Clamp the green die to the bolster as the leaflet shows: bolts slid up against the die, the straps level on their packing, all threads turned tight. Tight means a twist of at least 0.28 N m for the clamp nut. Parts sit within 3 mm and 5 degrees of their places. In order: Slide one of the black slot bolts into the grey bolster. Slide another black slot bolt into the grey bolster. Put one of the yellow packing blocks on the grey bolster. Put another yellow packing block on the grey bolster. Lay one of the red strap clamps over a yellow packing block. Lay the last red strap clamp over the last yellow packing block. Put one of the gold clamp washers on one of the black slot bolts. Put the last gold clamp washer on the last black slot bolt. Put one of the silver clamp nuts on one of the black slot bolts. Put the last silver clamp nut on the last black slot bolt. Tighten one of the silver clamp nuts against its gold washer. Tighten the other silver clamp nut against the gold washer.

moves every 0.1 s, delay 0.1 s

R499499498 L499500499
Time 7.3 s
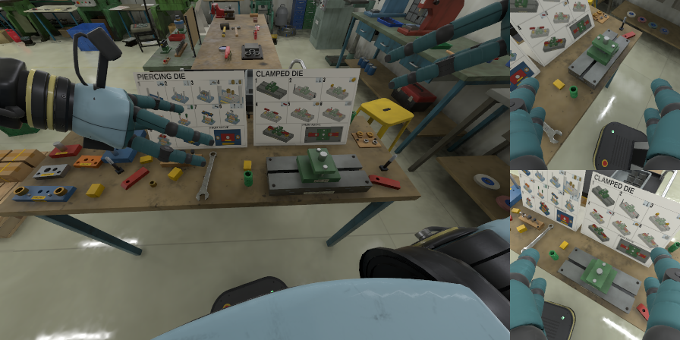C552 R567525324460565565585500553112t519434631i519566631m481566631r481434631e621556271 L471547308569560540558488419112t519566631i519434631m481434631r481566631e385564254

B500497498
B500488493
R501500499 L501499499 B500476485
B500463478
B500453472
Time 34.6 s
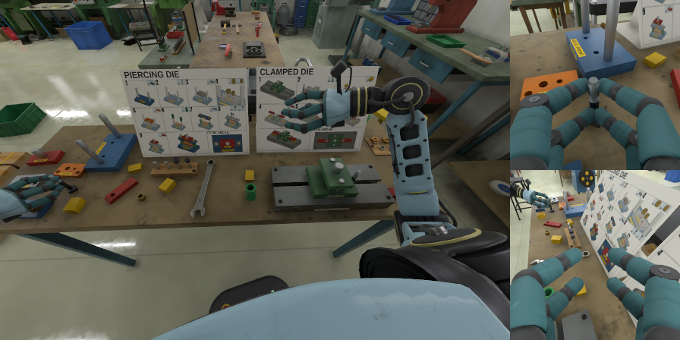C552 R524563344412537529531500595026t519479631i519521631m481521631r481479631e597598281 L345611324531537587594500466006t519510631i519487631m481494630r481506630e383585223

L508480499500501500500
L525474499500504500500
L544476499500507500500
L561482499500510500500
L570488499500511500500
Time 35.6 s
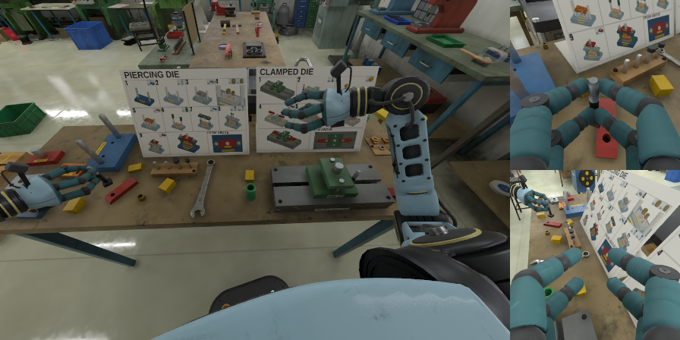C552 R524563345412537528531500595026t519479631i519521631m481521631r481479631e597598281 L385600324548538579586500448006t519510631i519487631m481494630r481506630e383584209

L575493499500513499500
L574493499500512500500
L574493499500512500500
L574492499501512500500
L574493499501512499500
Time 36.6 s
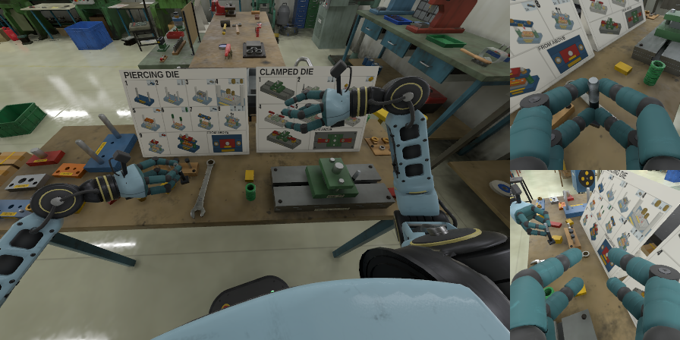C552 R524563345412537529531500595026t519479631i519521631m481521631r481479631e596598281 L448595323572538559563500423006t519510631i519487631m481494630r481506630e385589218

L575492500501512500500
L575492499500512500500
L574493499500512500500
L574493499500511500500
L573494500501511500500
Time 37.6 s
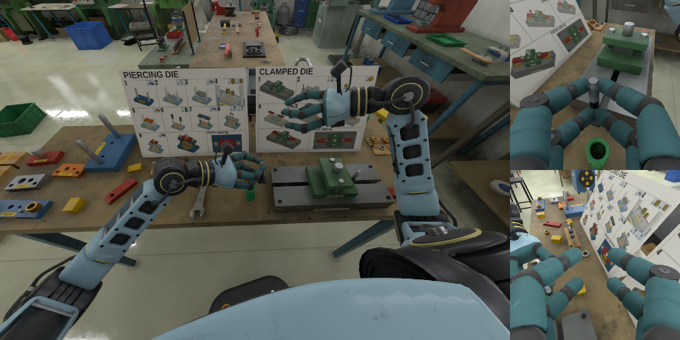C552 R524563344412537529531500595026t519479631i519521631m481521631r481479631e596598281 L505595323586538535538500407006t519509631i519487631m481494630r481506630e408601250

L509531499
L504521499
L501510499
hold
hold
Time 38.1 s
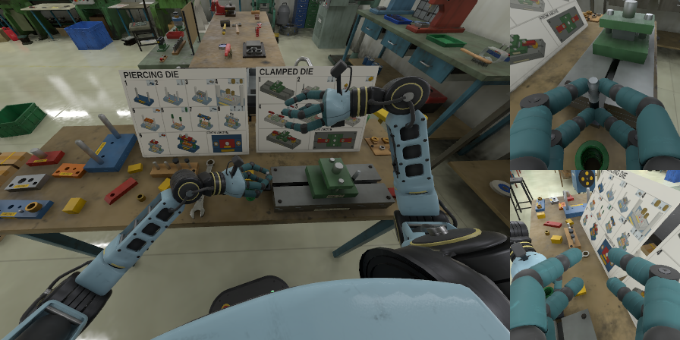C552 R524563344412537529531500595026t519479631i519521631m481521631r481479631e596598281 L508605323586538534537500407006t519509631i519487631m481494630r481506630e412605248

hold
hold
hold
L499499499
L498499498
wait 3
L501500499501499497500
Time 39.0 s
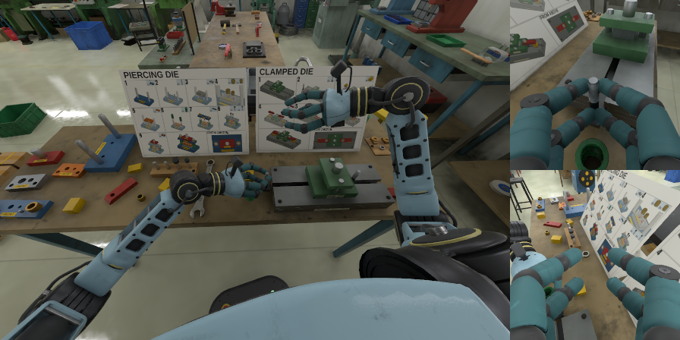C552 R524563344412537529531500595026t519479631i519521631m481521631r481479631e596598281 L508605322586538534537500407006t519509631i519487631m481494630r481506630e412605248

L502501498502498494500
L503501498502498494500
L503501498
L503501499
L503501499
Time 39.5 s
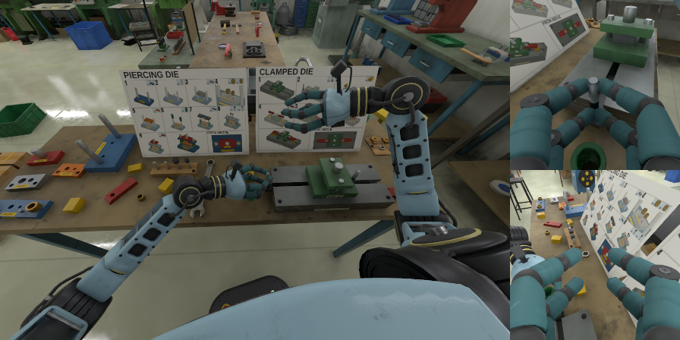C552 R524563344412537529531500595026t519479631i519521631m481521631r481479631e596598281 L509605322587532536539500408006t519509631i519487631m481494630r481506630e413606246

L503502499
L503502499501500500500
L503501499502500500500
L504499499503500500500
L504499499
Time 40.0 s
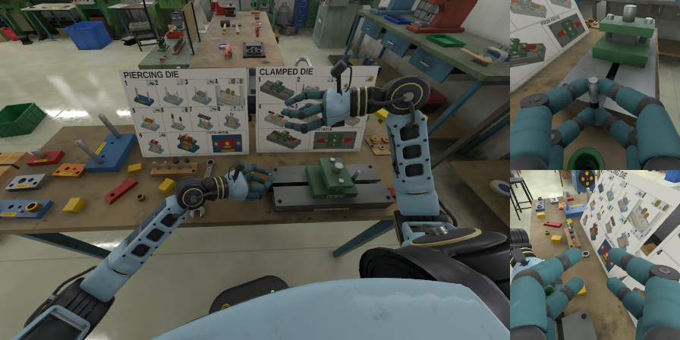C552 R524563344412537529531500595026t519479631i519521631m481521631r481479631e596598281 L511606322587532537539501408006t519509631i519488631m481494630r481506630e414607246

L505499499
hold
hold
hold
hold
L508499499
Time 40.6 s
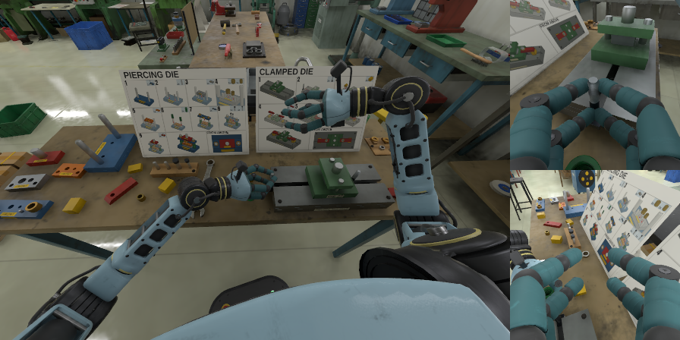C552 R524563344412537529531500595026t519479631i519521631m481521631r481479631e596598281 L512606322587531537539502408006t519509631i519487631m481494630r481506630e415607246

L518499500
L528499500
L534500500
L536500500
L537500500
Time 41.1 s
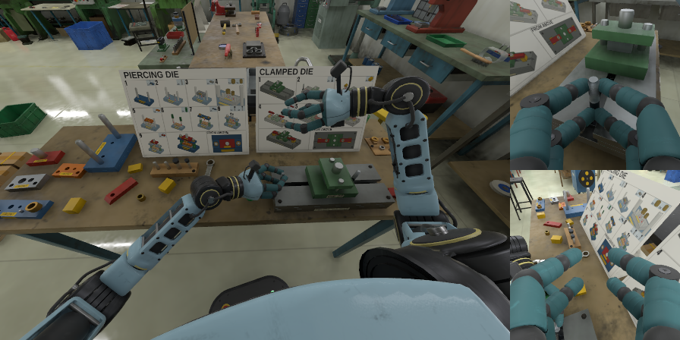C552 R524563344412537529531500595026t519479631i519521631m481521631r481479631e596598281 L521606323587531537539502408006t519510631i519488631m481494630r481506630e420608249

L536499500
L536499499e531503508
L531499499500500500500
L525499499500500501500
L517499499499500503500
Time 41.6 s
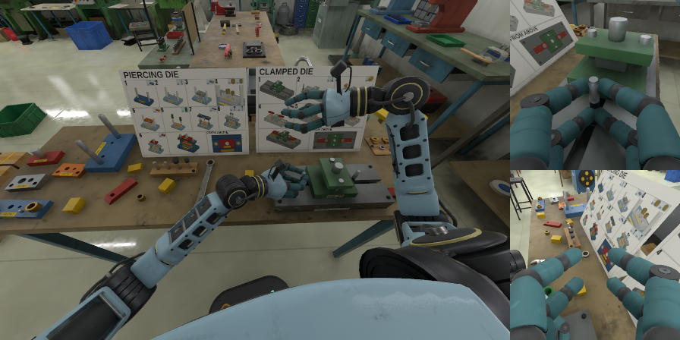C552 R524563344412537529531500595026t519479631i519521631m481521631r481479631e596598281 L536606323587532537538502408006t519510631i519488631m481494630r481505630e432609253

L512499499499500503500
hold
L503499499499500501500
hold
hold
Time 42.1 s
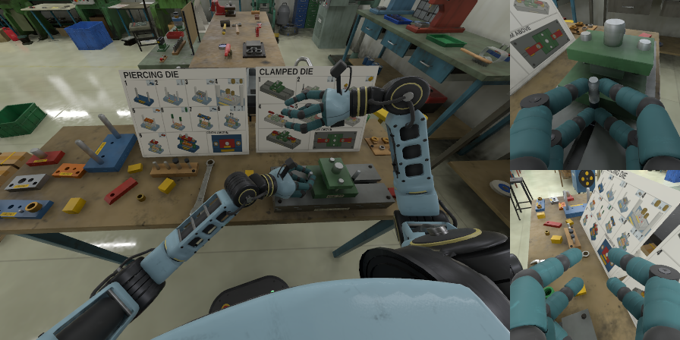C552 R524563344412537529531500595026t519479631i519521631m481521631r481479631e596598281 L540606323586535537538502408006t519510631i519488631m481494630r481505630e437608256

hold
Lt500495498i500509497m500507497r500493497
Lt500501500i500501500m500499500r500499500
Lt500502500i500498500m500498500r500502500
Lt500504500i500496500m500496500r500504500
Lt500510499i500490499m500488500r500513500
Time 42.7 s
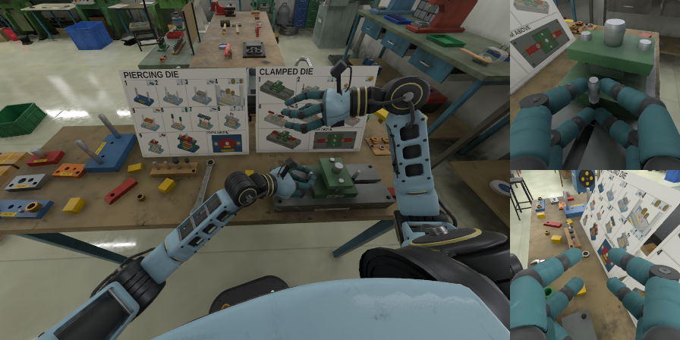C552 R524563344412537529531500595026t519479631i519521631m481521631r481479631e596598281 L540606323586535537538502408010t519512631i519486631m481493630r481507630e437608256

Lt500509500i500490500m500488501r500513501
Li500496500m500490501
hold
Lr500505500
hold
Lm500499500r500505501
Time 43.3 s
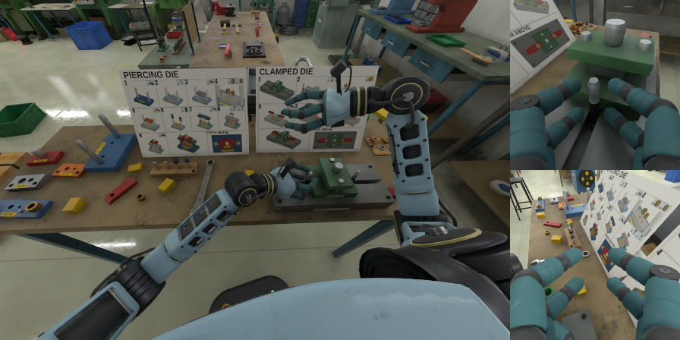C552 R524563344412537529531500595026t519479631i519521631m481521631r481479631e596598281 L540606323586535537538502408026t519521631i519479631m481480631r481519630e437608256

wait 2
L494492496r500505501
L486483493t500506500i500494500m500494500r500511501
L472475490500498501500t500508500i500492500m500492500r500512500
L459473489499496502500r500506500e475500492
L443481490497492504500r500501500e467501485
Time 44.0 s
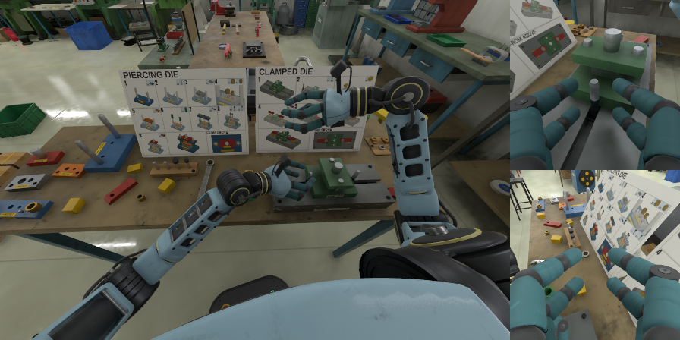C552 R524563344411537528531500595026t519479631i519521631m481521631r481479631e596598281 L535601321585536538539502408037t519527631i519474631m481474631r481530631e433608255

L431490492496489506500e461501479
L423498493495486508500
L420502495494485509500
L419504495493484509500
L419504496493484509500e458489471
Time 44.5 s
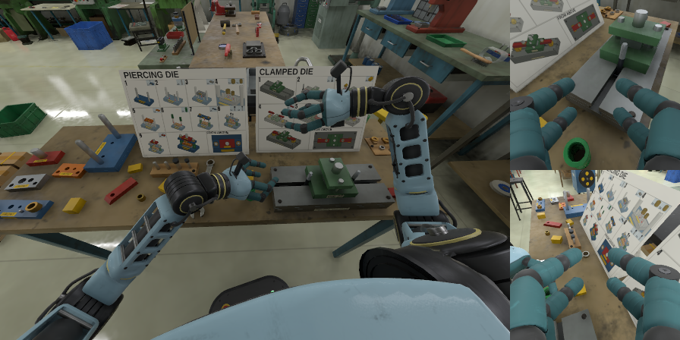C552 R524563344411537528531500595026t519479631i519521631m481521631r481479631e596598281 L505598319574546549555501416042t519529631i519471631m481471631r481529631e417608247

L419504496493484509500
L419504496493483508500
L419505496492483508500
L419505496491483508500e465478469
L419505496491484507500e468476470
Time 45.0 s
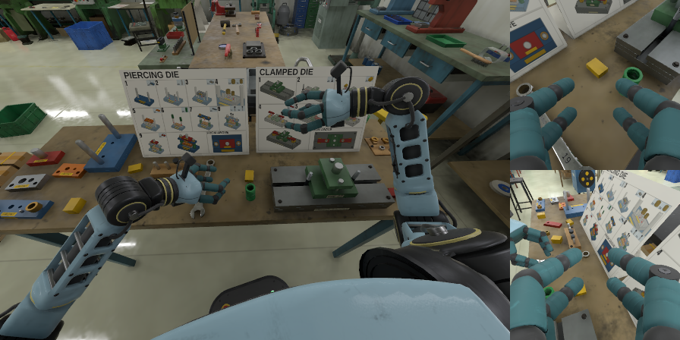C552 R524564345411537528531500595026t519479631i519521631m481521631r481479631e596598281 L471600318555559559573501432042t519529631i519471631m481471631r481529631e399602233

L419504496491484507500e471474470
L419504496491483507500e473472471
L419504496491483506500e477471473
L419505496490483506500e480472476
L418504496490483505500e484473480
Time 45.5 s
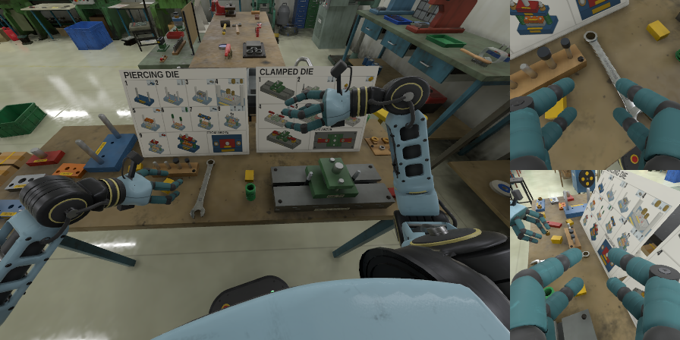C552 R524563345411537528531500595026t519479631i519521631m481521631r481479631e596598281 L436602317535571561587500450042t519529631i519471631m481471631r481529631e387591220

L418504497489483505500
L418504497490483504500
L418504497489483504500
L419504496489483503500
L419504496489483503500e494487503
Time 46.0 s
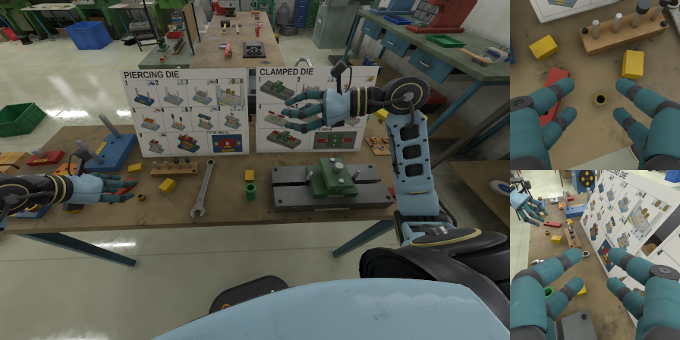C552 R524563345412537529531500595026t519479631i519521631m481521631r481479631e596598281 L402604317517582555596499472042t519529631i519471631m481471631r481529631e381580213

L419504496489483503500e495490508
L420504496490483502500e496493514
L424504497490484502500e497495518
L437503497492487502500e498496519
L454502497494490502500e499498517
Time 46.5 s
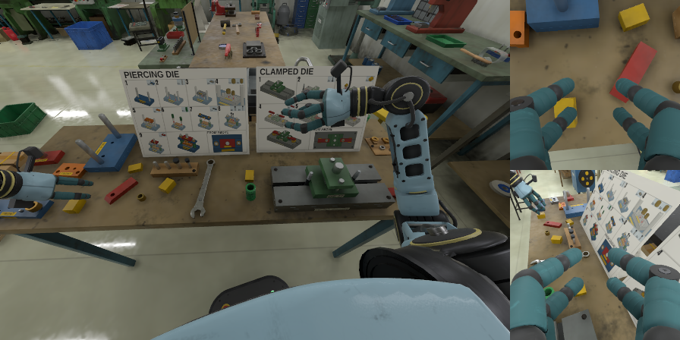C552 R524563345412537529531500595026t519479631i519521631m481521631r481479631e597598281 L368606316503589545600499495042t519529631i519471631m481471631r481529631e379576217

L474501497496494502500
L488500498
hold
hold
hold
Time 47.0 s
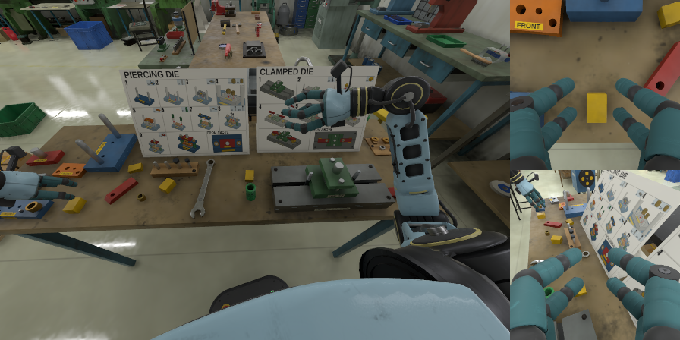C552 R524563344412537529531500595026t519479631i519521631m481521631r481479631e597598281 L359607315499592540600500502042t519529631i519471631m481471631r481529631e378575221

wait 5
L502508499
L503517498
L503524498
L503525498
L502524498
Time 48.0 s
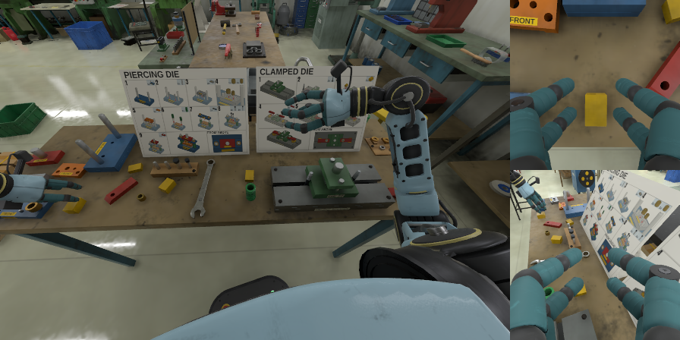C552 R524563344412537529531500595026t519479631i519521631m481521631r481479631e597598281 L359611315499592540600500502042t519529631i519471631m481471631r481529631e379576220

L501520498
L501513498
L501506499
hold
Lt500494500i500506500m500506500r500494500
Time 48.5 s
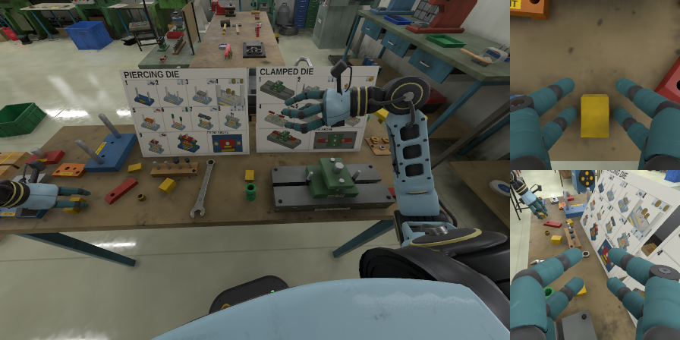C552 R524563344412537529531500595026t519479631i519521631m481521631r481479631e597598281 L360619315499591540600500502042t519529631i519471631m481471631r481529631e380578219

Lt500499500i500502500m500502500r500497500
Lt500495499i500509498m500509498r500491498
Lt500495500i500505500m500505500r500494500
Lt500496500m500505500
Lt500496501i500503501m500499501r500500501
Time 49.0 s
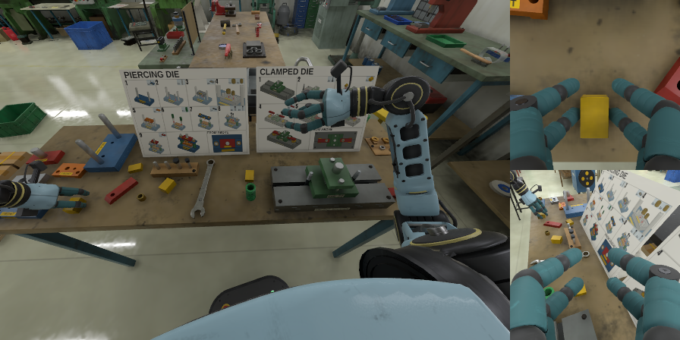C552 R524563345412537529531500595026t519479631i519521631m481521631r481479631e597598281 L360619315499591540600500502030t519524631i519478630m481477631r481522631e380578219

Lt500499500i500501500m500502500r500498500
Lt500495498i500508497m500510497r500490497
Lt500491496i500515494m500517494r500483494
Lt500490496i500517493m500520492r500480492
Lm500519493
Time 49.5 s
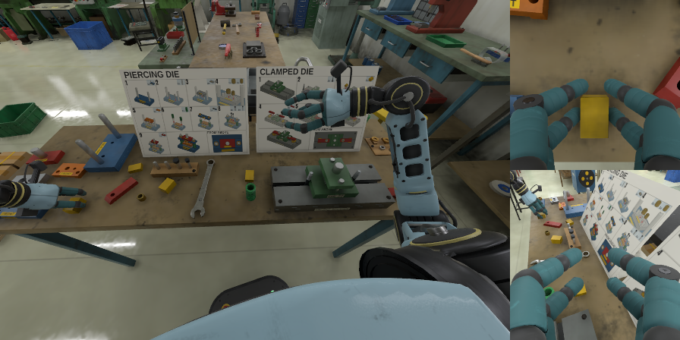C552 R524563345412537529531500595026t519479631i519521631m481521631r481479631e597598281 L360619315499591540600500502010t519515628i519488628m481479631r481520631e380578219

Lt500497499i500505498
Li500501500r500482493
Lt500501501i500498502m500517494r500483494
Lt500502501i500497502m500516495r500484495
Lt500502501i500497502m500514495r500486495
Lt500507503i500487505m500503500r500498500
Lt500506503
Lm500504500r500497500
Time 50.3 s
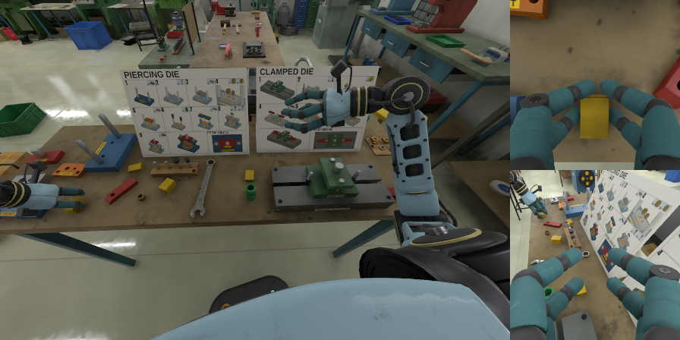C552 R524563344412537529531500595026t519479631i519521631m481521631r481479631e597598281 L360619315499591540600500502006t519514629i519491628m481479631r481520631e380578219

L500496499m500506500r500496500
L500491499r500495500
L500482499m500507499r500494499
L501472499
L501468499m500507498r500493498
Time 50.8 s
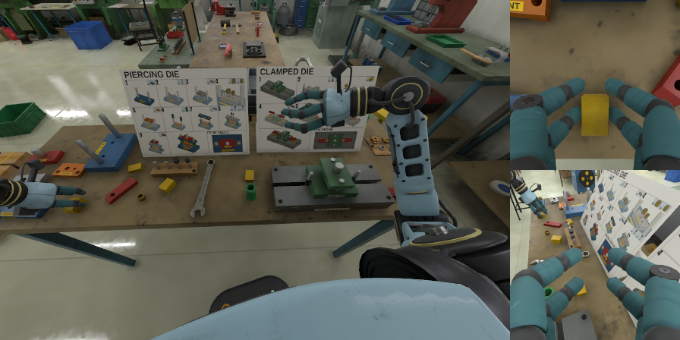C552 R524563344412537529531500595026t519479631i519521631m481521631r481479631e597598281 L360617315499592540600500502020t519518631i519482631m481479632r481522632e379577219

L501471499m500507498r500492498
L501480499m500500499r500499499
Lm500497500r500502500
hold
hold
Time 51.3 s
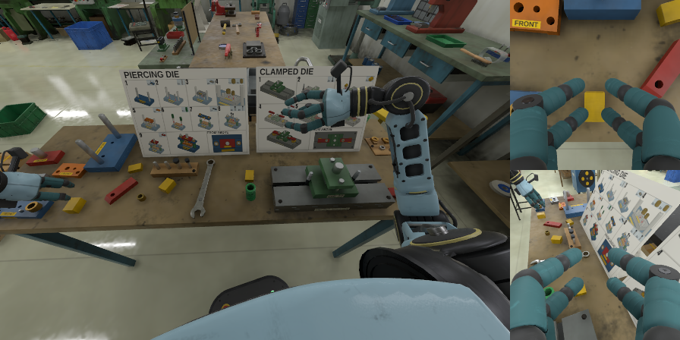C552 R524563345412537529531500595026t519479631i519521631m481521631r481479631e597598281 L360607315499591540600500502020t519518631i519482631m481484630r481516630e378574220

hold
B498496500
B493485501
B486471502
B481462503
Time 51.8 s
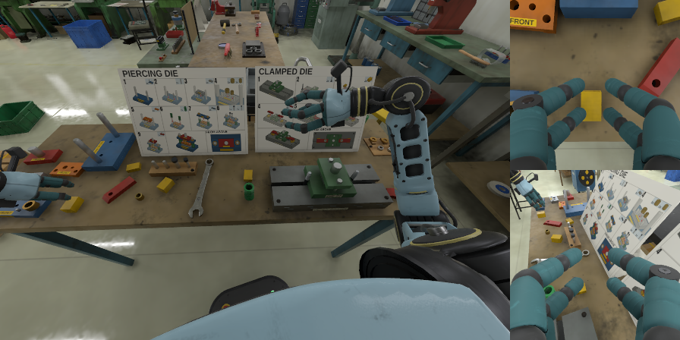C552 R525563344412538529531500595026t519479631i519521631m481521631r481479631e597598281 L361608314499592540600500502020t519518631i519482631m481482631r481517631e379574220

B481463502
B485472502
B493486501
hold
hold
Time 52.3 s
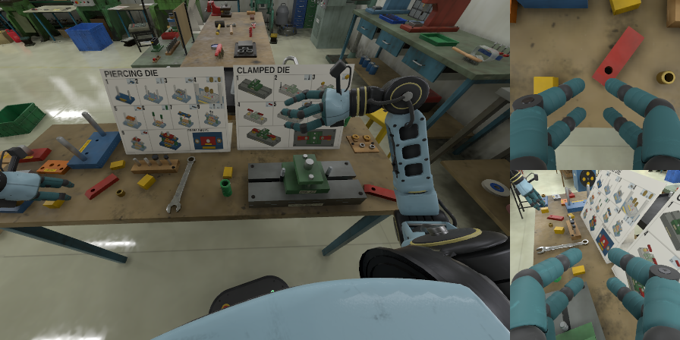C552 R523563345411536529531500595026t519479631i519521631m481521631r481479631e594598282 L359606315498591540600501502020t519518631i519482631m481482631r481517631e376574220

hold
hold
hold
hold
hold
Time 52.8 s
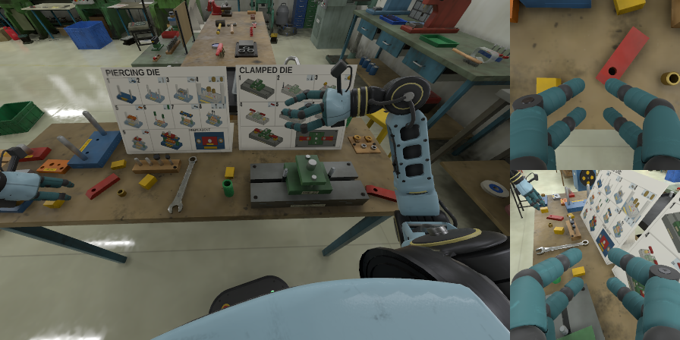C552 R524563344412537529531500595026t519479631i519521631m481521631r481479631e596598281 L360607315499591540600501502020t519518631i519482631m481482631r481517631e378574220

hold
hold
hold
R501494499 L493499501t500507500i500494500m500493500r500507500
R501487499 L482499504t500511500i500489500m500489500r500512500
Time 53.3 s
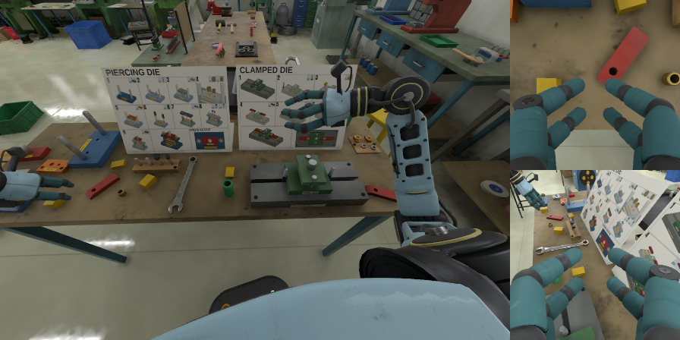C552 R524563344412537529531500595026t519479631i519521631m481521631r481479631e596598281 L360607315499591540600500502020t519518631i519482631m481482631r481518631e378574220

R500477499 L467499508
R500470499 L457499511500501500500
R500470499 L458499510
R501476499 L467499508
R502485499 L481499504
